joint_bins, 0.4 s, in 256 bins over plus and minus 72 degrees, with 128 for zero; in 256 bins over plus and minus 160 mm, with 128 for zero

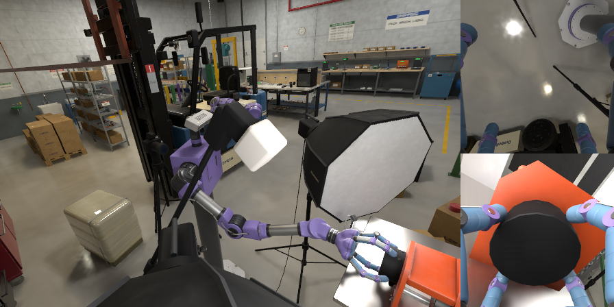R joints 47 7 60 -41 -33 165, 959 -453 1172, 89 -45 0, -43 -86 -26, 112, tips 0 -67 178, 65 0 178, -2 65 178, -68 0 179. L joints 24 127 132 -79 104 -91, 329 363 1266, 0 0 -100, 0 -100 0, 195, tips 0 110 179, 110 0 179, 0 -110 179, -110 0 179. Camera 614 -1133 1924, -29 86 -42, 96 28 -9

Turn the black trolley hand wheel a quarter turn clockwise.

128 128 128 129 128 127 165 128 124 128 133 128 128 128 134 128 122 128 128 128 128 128 128 128 128 255 128 128 128 128 128 128 128 128 128 128 128 128
